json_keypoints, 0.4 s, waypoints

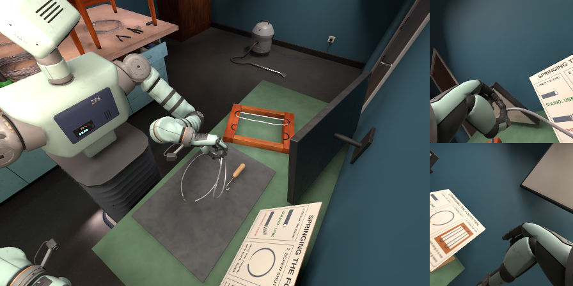R 485 -322 261, 69 18 -70, 67 18 72, 59, tips 13 -10 103, 13 86 105, 5 37 62. L 523 156 305, 59 17 -79, -62 -53 -57, 0, tips 14 -32 92, 16 -43 93, 6 -38 53. Base. Camera 725 -188 834, -37 54 -76, 82 57 1
{"right": {"points": [401.4, -343.9, 344.9, 458.1, -328.8, 233.0, 511.3, -314.9, 289.8], "thumb": [12.9, -10.3, 103.0], "index": [12.8, 85.9, 104.8], "middle": [5.5, 36.9, 62.0]}, "left": {"points": [451.8, 136.3, 400.2, 516.3, 150.8, 299.5, 528.7, 161.4, 311.0], "thumb": [13.8, -32.3, 91.9], "index": [16.0, -43.0, 92.8], "middle": [5.6, -38.0, 52.8]}, "base": [0.0, 0.0, 0.000]}

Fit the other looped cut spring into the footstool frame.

{"right": {"points": [402.6, -346.4, 343.7, 459.1, -331.1, 231.7, 512.5, -317.2, 288.5], "thumb": [13.2, -10.0, 103.5], "index": [12.7, 89.1, 103.5], "middle": [5.5, 37.1, 61.4]}, "left": {"points": [453.0, 134.0, 400.0, 517.3, 148.3, 299.2, 530.1, 159.2, 311.0], "thumb": [18.5, -56.8, 71.5], "index": [21.6, -20.6, 70.6], "middle": [5.6, -38.0, 52.7]}, "base": [-12.2, 27.8, -0.019]}
